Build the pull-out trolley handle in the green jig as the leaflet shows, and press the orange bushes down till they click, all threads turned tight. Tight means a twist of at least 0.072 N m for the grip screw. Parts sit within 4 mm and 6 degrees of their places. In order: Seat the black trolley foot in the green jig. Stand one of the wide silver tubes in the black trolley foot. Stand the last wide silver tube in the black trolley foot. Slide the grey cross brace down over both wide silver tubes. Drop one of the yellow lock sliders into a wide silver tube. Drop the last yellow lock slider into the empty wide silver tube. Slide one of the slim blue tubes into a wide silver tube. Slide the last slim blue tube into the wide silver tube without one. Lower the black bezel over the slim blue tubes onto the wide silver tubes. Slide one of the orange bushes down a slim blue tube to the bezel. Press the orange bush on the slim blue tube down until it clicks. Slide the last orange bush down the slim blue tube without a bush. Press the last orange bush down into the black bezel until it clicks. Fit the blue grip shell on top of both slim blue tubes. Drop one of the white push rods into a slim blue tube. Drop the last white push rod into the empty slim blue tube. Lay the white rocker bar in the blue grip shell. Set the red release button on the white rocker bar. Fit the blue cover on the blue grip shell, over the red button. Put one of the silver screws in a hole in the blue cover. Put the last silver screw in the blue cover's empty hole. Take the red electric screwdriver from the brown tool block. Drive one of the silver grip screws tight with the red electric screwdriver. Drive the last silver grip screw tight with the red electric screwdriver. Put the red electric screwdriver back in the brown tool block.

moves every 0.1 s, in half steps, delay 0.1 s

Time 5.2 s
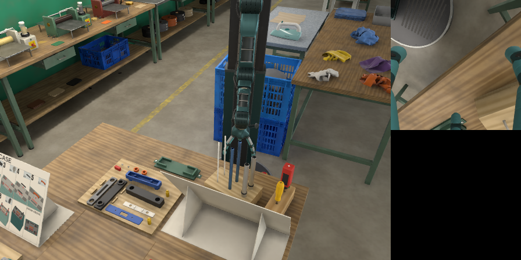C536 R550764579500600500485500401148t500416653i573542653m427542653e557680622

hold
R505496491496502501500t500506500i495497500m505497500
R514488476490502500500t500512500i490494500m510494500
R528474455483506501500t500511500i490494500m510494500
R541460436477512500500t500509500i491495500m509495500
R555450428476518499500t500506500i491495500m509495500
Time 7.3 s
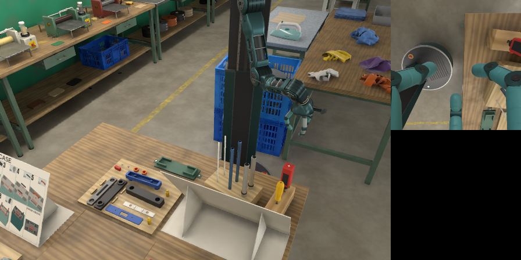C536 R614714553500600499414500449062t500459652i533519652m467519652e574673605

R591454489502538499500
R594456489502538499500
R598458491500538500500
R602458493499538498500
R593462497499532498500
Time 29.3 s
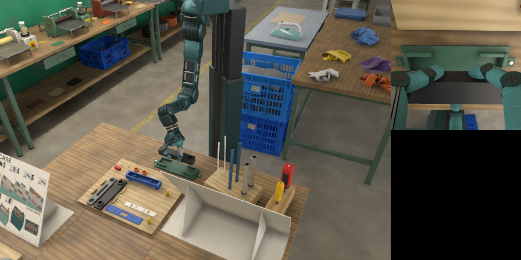C536 R468764566499600500445500584048t500471652i526515652m468519653e484718640

Ri494501499m513492496
Ri494501499m513492496
Ri494501499m513492496
Ri494501499m513492496
Ri494501499m513492496
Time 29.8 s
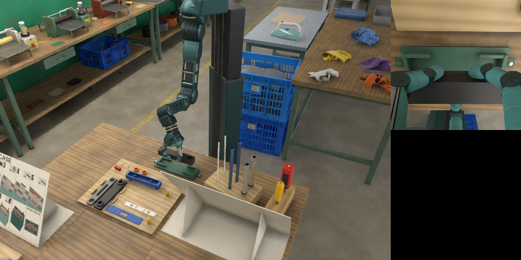C536 R467765566500600500445500584048t500471652i526515652m468519653e484718640

Ri494501499m513492496
Ri494501498m513492496
Ri494501498m513492496
Ri494501499m513492496
R500510500i494501499m513492496
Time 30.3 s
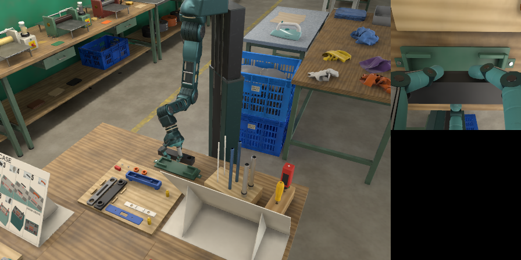C536 R467765566500600500445500584048t500471652i526515651m468519653e484718640

R498522498i494501499m513492496
R498530498i494501499m513492496
R498530498i494501499m513492496
R498524500i494501499m513492496
R498518500i494501499m513492496
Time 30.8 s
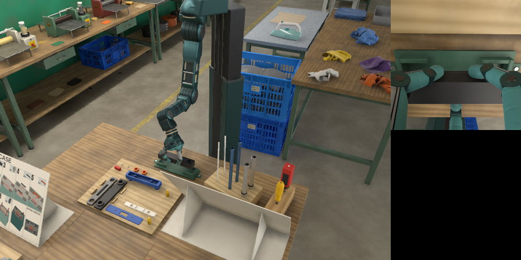C536 R467771565500600500445500584048t500471652i526515652m468519653e484718640

R498512500i494501499m513492496
R500508500i494501499m513492496
Ri494501499m513492496
Ri494501498m513492496
Ri494501498m513492496
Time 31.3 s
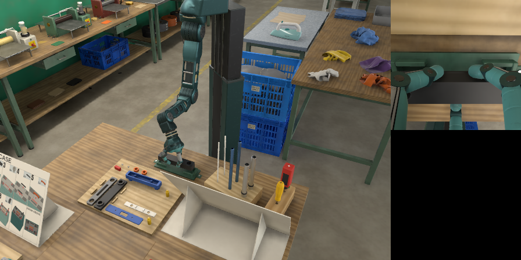C536 R466773565500600500445500584048t500471652i526515652m468519653e484718640

Ri494501499m513492496
Ri494501499m513491496
R500500500496502502500i494501499
R502498502491502505500i494501499
R502498502487500508500i494501499
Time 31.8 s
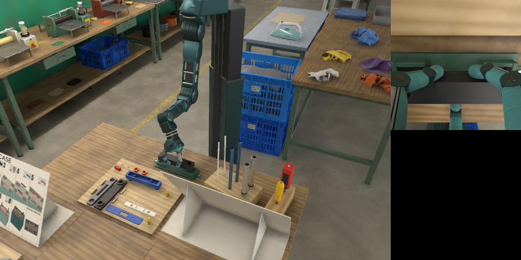C536 R466774565499600498446501584048t500471652i526515652m468519653e485718640

R504498502485500510500i494501499m513491496
R502502502489502507500i494501499m513491496
R502508504495500505500i494501499m513491496
R500510500496500502500i494501499m513491496
R502512500i494501498m513491496
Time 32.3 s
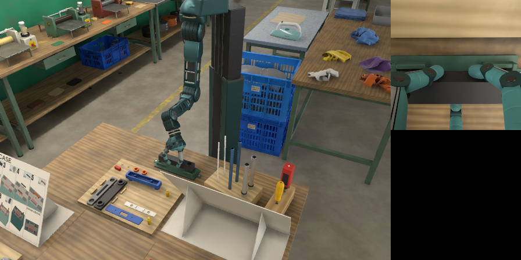C536 R467774565493599489446505584048t500471652i526515652m468519653e488719647

R502510500i494501498m513491496
R502506500500500498500i494501499m513491496
R502502498i494501499m513491496
R502500498500500498500i494501499m513491496
R502502500503500496500i494501499m513491496
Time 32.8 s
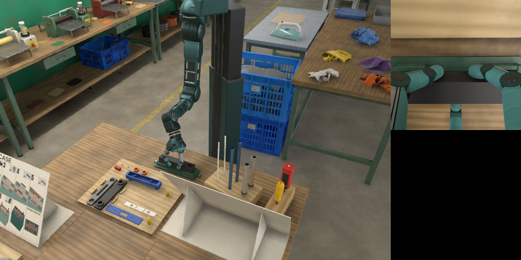C536 R467776565493599489446506584048t500471652i526515652m468519653e488719647

R500504500509500493500t500504499i494501499m513491496
R500504498513500492500i494501499m513491496
R502504498513500494500i493501499m513491496
R500504500509500495500i494501499m513491496
R500508500507500495500i494501499m513491496
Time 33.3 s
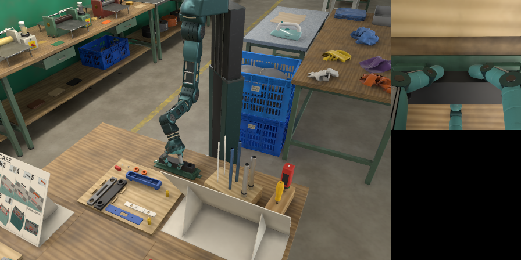C536 R467777565498600497446502584047t500471652i526515652m468519653e486718642

R500514500i494501499m513491496
R500518500504500498500i494502499m513491496
R498518500i494502499m513491496
R498518500t500504499i495497498
R500516500502500500500
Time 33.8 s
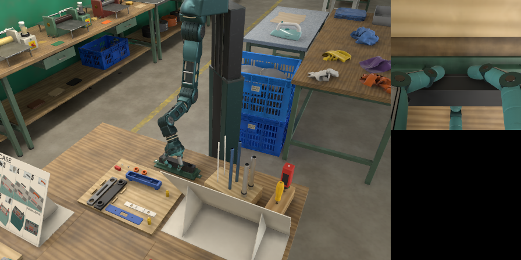C536 R467779565501600500446501584046t500472652i524514651m466519653e485718640

hold
hold
R500498502
R500488502
R500480502
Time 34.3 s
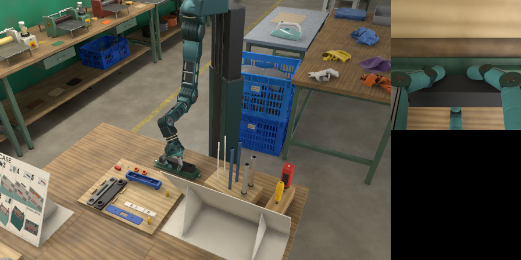C536 R467780565501600500446500584046t500473652i524514651m466520653e484718639

R500472500
R500472500
R500478500
R500486500
R500492500500500502500
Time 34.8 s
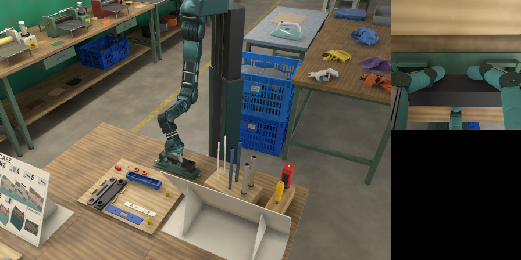C536 R467774565501600500446500584046t500473652i524514651m466520653e485718640

hold
hold
R500498498496500502500
R498498496493500505500
R497498494489500507500
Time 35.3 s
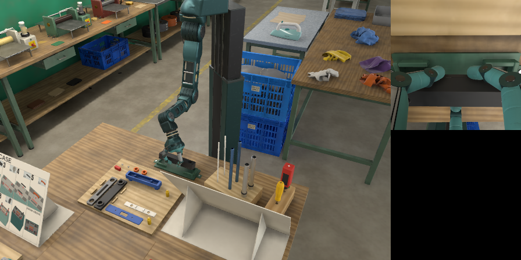C536 R467773565499600499446501584046t500473652i524514651m466520653e485718640

R497498494489498507500
R500504496493498505500
R500508498
R500512500498500500500
R500510500
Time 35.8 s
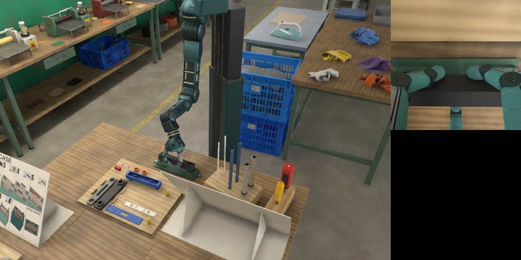C536 R466774563495600492446504584046t500473652i524514651m466520653e486718643

R502508500
R504504500500500498500
R504502498
R502502498500500498500
R500504498505500495500
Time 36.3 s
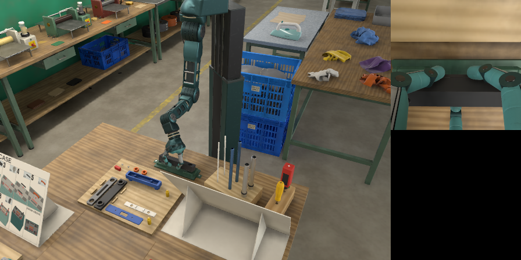C536 R467776563495600492446505584046t500473652i524514651m466520653e486718643

R500506500511500493500
R498504498513500492500
R500504500511500495500
R498504498507500495500
R498508500505500495500
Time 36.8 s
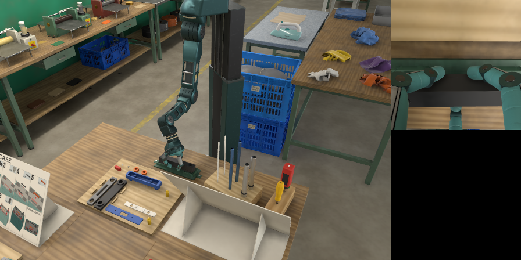C536 R467777563501600500446500584046t500473652i524514651m466520653e484717638

R498510498506500497500
R498512498
R498516500502500500500
R500516502
R500512502
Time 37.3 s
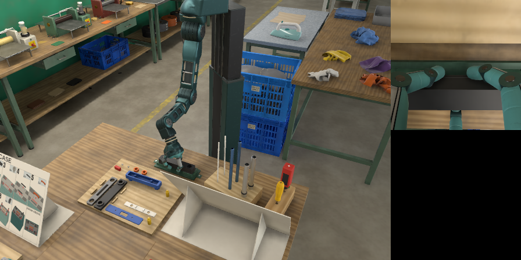C536 R467780563503600503446499584045t500473652i523514651m467519653e483716636

R500510502
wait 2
R500504500
R500502500
R500502500
R502502502
hold
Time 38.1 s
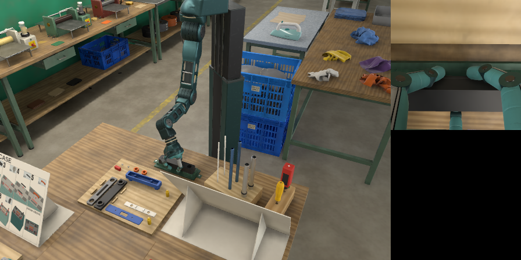C536 R467780562503600503446499584045t500473652i523513651m467519653e483716635

R502502504
R500502504
R498502504
hold
R496502500
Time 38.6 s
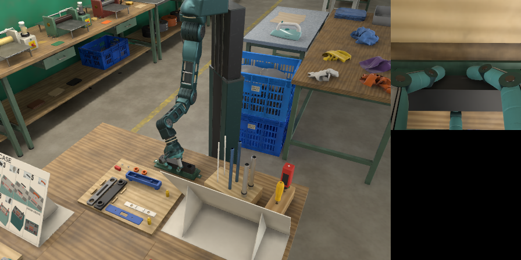C536 R467780563503600503446499584045t500473652i523513651m467519653e483717636

hold
R498502498
R500502496
hold
R500506498
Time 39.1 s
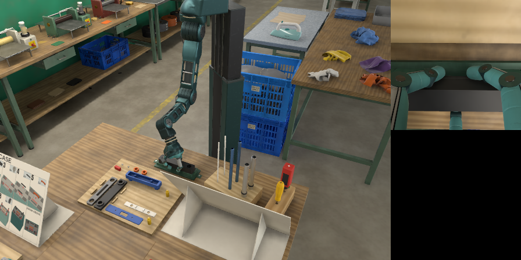C536 R467780563503600503446499584045t500473652i523513651m467519653e483716635

R500508500
R500508500
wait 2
R500496500
R500484502
R500470500
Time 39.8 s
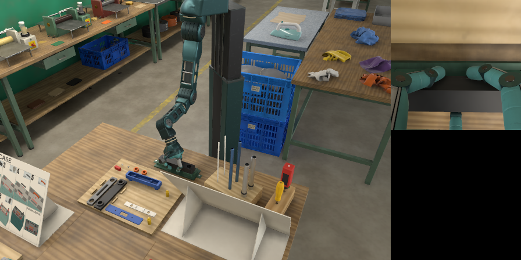C536 R467780563503600503446499584045t500473652i523513651m467519653e483717635

R500460500
R500456500
R502462500498500500500
R500476500496500502500
R500492500497500504500
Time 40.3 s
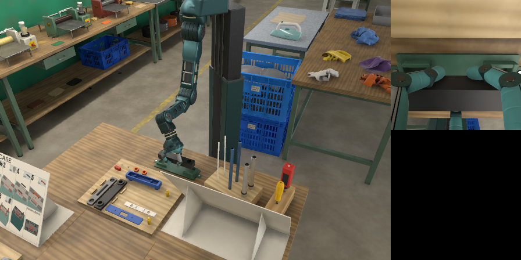C536 R467771563502600502446499584045t500473652i523514651m467519653e483717636

R500498502
R502500500498500502500
hold
R500500500
hold
